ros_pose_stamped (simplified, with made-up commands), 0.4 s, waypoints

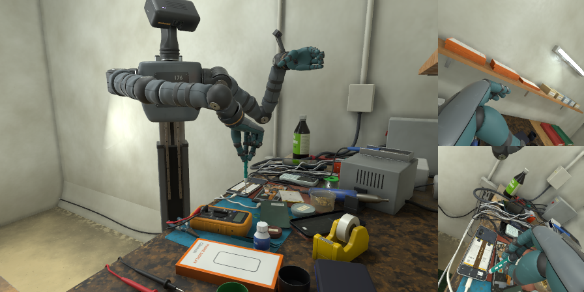R 396 195 129, -9 10 -99, -57 81 14, 1, tips 14 38 124, 25 55 126, 6 53 125, -10 43 56, -22 42 51. L 322 388 411, 79 -56 -24, -61 -76 -23, 96, tips 15 12 123, 21 -106 124, 4 -106 125, -13 -107 122, -28 -104 102. Camera 1174 -46 342, -96 20 -22, 20 98 -1
right_pose: {position: {x: 0.3960, y: 0.1949, z: 0.1293}, orientation: {x: 0.304, y: -0.950, z: -0.063, w: 0.027}}
right_gripper: {position: 0.0006}
right_thumb: {thumb_x: 0.0144, thumb_y: 0.0384, thumb_z: 0.1237}
right_index: {index_x: 0.0250, index_y: 0.0550, index_z: 0.1261}
right_middle: {middle_x: 0.0055, middle_y: 0.0529, middle_z: 0.1250}
right_ring: {ring_x: -0.0098, ring_y: 0.0430, ring_z: 0.0561}
right_little: {little_x: -0.0219, little_y: 0.0420, little_z: 0.0507}
left_pose: {position: {x: 0.3218, y: 0.3876, z: 0.4114}, orientation: {x: 0.717, y: -0.328, z: 0.604, w: 0.117}}
left_gripper: {position: 0.0960}
left_thumb: {thumb_x: 0.0150, thumb_y: 0.0120, thumb_z: 0.1231}
left_index: {index_x: 0.0211, index_y: -0.1056, index_z: 0.1242}
left_middle: {middle_x: 0.0040, middle_y: -0.1062, middle_z: 0.1253}
left_ring: {ring_x: -0.0126, ring_y: -0.1069, ring_z: 0.1215}
left_little: {little_x: -0.0281, little_y: -0.1044, little_z: 0.1022}

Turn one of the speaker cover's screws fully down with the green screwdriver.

right_pose: {position: {x: 0.3946, y: 0.1965, z: 0.1210}, orientation: {x: 0.303, y: -0.950, z: -0.064, w: 0.027}}
right_gripper: {position: 0.0000}
right_thumb: {thumb_x: 0.0148, thumb_y: 0.0473, thumb_z: 0.1206}
right_index: {index_x: 0.0230, index_y: 0.0484, index_z: 0.1238}
right_middle: {middle_x: 0.0055, middle_y: 0.0490, middle_z: 0.1234}
right_ring: {ring_x: -0.0099, ring_y: 0.0432, ring_z: 0.0560}
right_little: {little_x: -0.0216, little_y: 0.0420, little_z: 0.0506}
left_pose: {position: {x: 0.3218, y: 0.3878, z: 0.4113}, orientation: {x: 0.717, y: -0.328, z: 0.604, w: 0.117}}
